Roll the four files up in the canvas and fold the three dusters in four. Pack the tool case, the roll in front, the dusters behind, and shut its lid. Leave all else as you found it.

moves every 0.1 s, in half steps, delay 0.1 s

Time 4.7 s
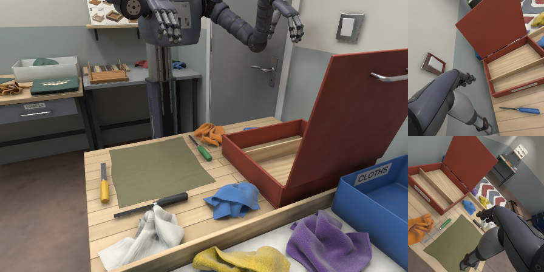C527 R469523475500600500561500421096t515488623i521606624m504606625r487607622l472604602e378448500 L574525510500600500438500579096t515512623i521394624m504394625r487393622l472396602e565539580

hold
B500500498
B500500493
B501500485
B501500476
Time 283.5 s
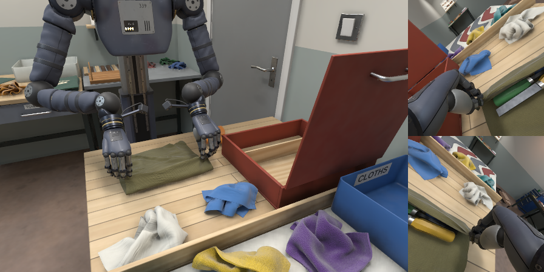C527 R442612405505599488541487410000t514541625i521547624m503549626r487546622l473549609e354570464 L500612433506599488455513588000t516462625i522450626m502452625r488453622l473451609e509576538

R489502517 L490502519e503498515
R487500525 L487500525
R486500527 L486500527
R485502524 L484502526
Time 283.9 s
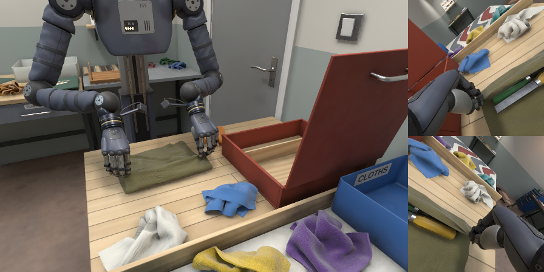C527 R440612409505599488541487410000t514541625i521547624m503549626r487546622l473549609e351570467 L498612437506599488455513588000t516462625i522450626m502452625r488453622l473451609e509576542

R485504524 L485504524
R485504524 L487506525
R485506524 L487506525
R487506525 L488506523
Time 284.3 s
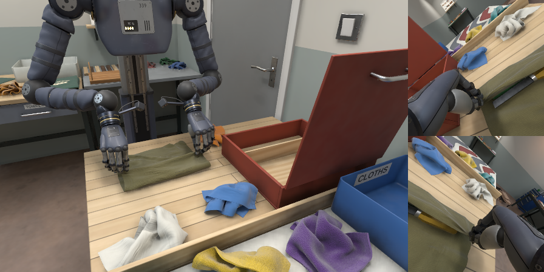C527 R437613414505599488541487410000t514541625i521547624m503549626r487546622l473549609e347569471 L495613442506599488455513588000t516462625i522450626m502452625r488453622l473451609e508576546

R489506521 L490506519
R491506513 L493504514
L496502507
hold
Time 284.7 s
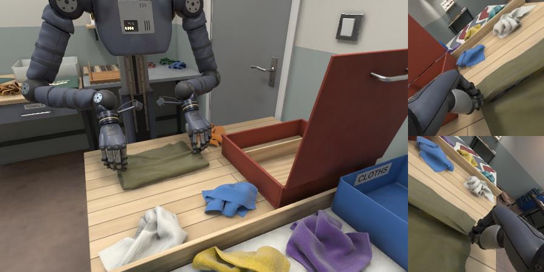C527 R435614418505599488541487410000t514541625i521547624m503549626r487546622l473549609e345569473 L493614446506599488455513588000t516462625i522450626m502452625r488453622l473451609e507576549

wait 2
L500500500
R499500502
R498500504 L498500504
R496502507 L498502508
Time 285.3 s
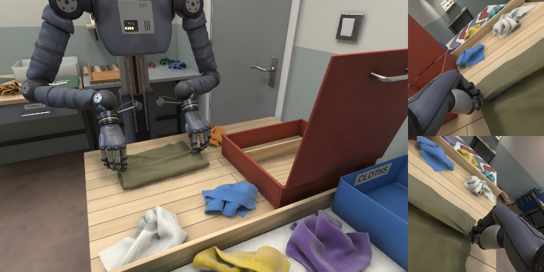C527 R435614418505599488541487410000t514541625i521547624m503549626r487546622l473549609e345569473 L492614446506599488455513588000t516462625i522450626m502452625r488453622l473451609e507576549

R493504512 L495504513
R493506517e490498506 L493506517
R493508517498500499500e489498508 L493508517498500499500
R493510514 L494510515
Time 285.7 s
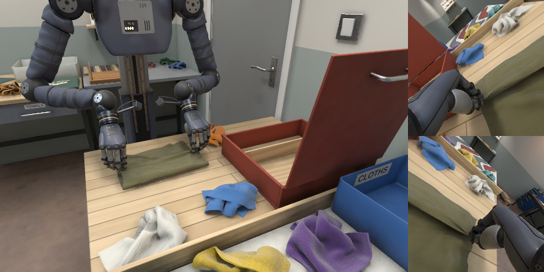C527 R434615421506599487541486410000t514541625i521547624m503549626r487546622l473549609e343569475 L491615449506599488455514588000t516462625i522450626m502452625r488453622l473451609e506576552

R494512515496500498500 L494512515497502496500
R495514513495500497500 L495516513496502495500
R498516508492500498500 L498518508493500496500
R501518503488500496500 L501518503489498494500
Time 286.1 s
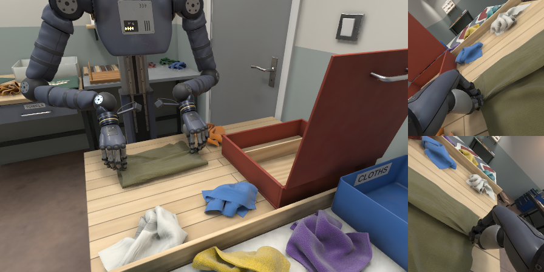C527 R433618423507599484541483410000t514541625i521547624m503549626r487546622l473549609e342569479 L490618451508599485456517588000t516462625i522450626m502452625r488453622l473451609e505576556

R503516495488500493500 L505514496488500493500
R506510489488500493500 L507510490488500493500e503498506
R507506486487500495500 L508506489488500493500
R507504486488500496500 L509504487489500494500
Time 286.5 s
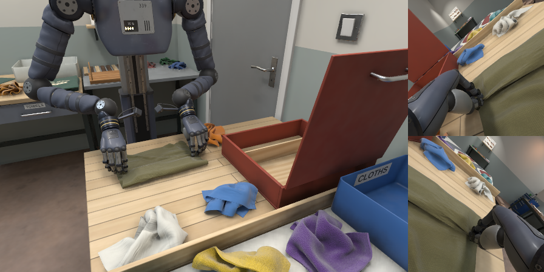C527 R434620422511596476540473412000t514541625i521547624m503549626r487546622l473549609e343570482 L491620450512596477456527586000t516462625i522450626m502452625r488453622l473451609e505576558

R507502486488500496500 L510502485488500496500
R507502486489500494500 L510502485489500494500
R507502488491502495500 L507502488491500495500
R504502488495502497500 L505502491495500497500
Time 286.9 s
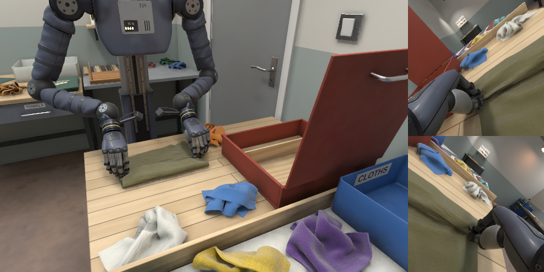C527 R436621418515593467538464415000t514541625i521547624m503549626r487546622l473549609e344572484 L493620446516593468458536583000t516462625i522450626m502452625r488453622l473451609e504576558

L505502494496500498500
L504502497
hold
hold
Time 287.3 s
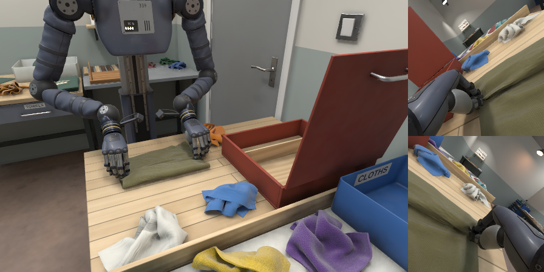C527 R436621418515593466538463415000t514541625i521547624m503549626r487546622l473549609e345572484 L494620445517593467458537583000t516461625i522450626m502452625r488453622l473451609e504576558

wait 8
Rt505535482i498484492m502489494r500502500l499501500 Lt504463481i496521490m503508496r500499500l499499500
Rt503520491i499495497m501498496r500507500l499506501 Lt501478490i498507496m502501498r499494500l498493501
Rt501499498i501509500m501509498r499516502l499510501 Lt499498497i499494499m501490500r500489500l498488501
Rt501490500i501514501m502510499r500511500l500513500 Lt498507499i499493499m500486501r500486500l500485501
Rt501487500i500514501m501512499r500508499l500508500 Lt499510500i499489499m500486501l501491499
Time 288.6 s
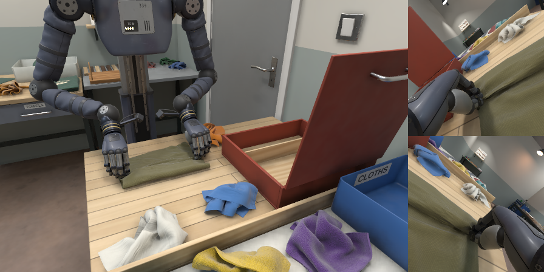C527 R436621417515593466538463415000t514540623i522554625m504555624r487559623l472558610e345572484 L494621445517593467458537583001t515461623i521445625m504444625r487443622l471441610e504576558

Rt501490501i499510501m501508501r501504499l501506499 Ll501495499
Rt500493501i499503500m500504501l501503500 Lt500508501i500495501m500498500l501498499
Rt500494502r500502500
R502502501t500494501 Lt500506501i500501500
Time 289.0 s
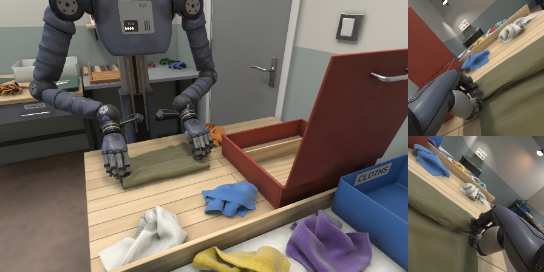C527 R436620417515593466538463415014t515534623i521563625m504563625r488562622l473564609e345572484 L494620445517593467458537583015t515467623i521436625m504436625r487438622l472436609e504576558

Rt500493502l500501500 Lm500501500
Rt500493501 Lt499506502
hold
Lt499506502
Rt500493502
Lt500507501
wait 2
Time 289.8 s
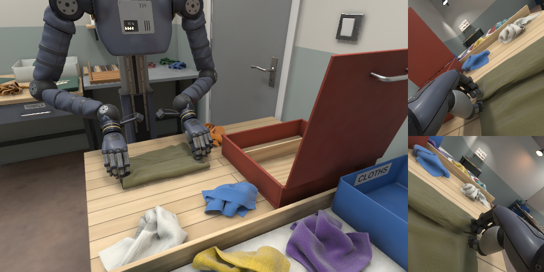C527 R436620417515593466538463415015t515532624i521562625m504563626r487563621l473565610e345572484 L494620445517593467458537583016t515468624i521438625m504438625r487437622l473435609e504576557

hold
R498492504502498501500t500493501 L499492502504500502500t500507502
R495476506505498503500 L497476505507500504500
R492458511512498507500t500498500 L493458512512500507500t500503501
R489450521519494510500t500504500e476478460 L484450521518502509500t500496499
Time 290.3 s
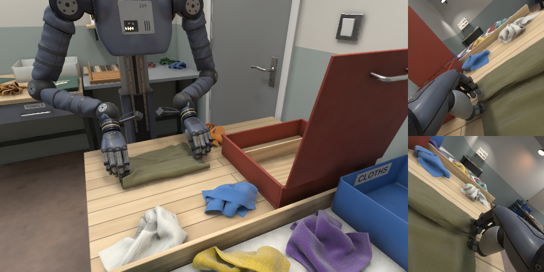C527 R435617418514594469539466414022t515526625i521562625m504563626r487563621l473565610e343570482 L494617446515594470457534584022t515475626i521438625m504438625r487437622l473435609e505576557

R487454534524490510500t500505499e472474458 L475454530524504510500t500494499
R482466543526490511500e476478469 L468466535526504511500t500495499
R481480549523492512500e482484482 L463478539525502513500
R480490551523494512500t500501500 L461490545523502512500
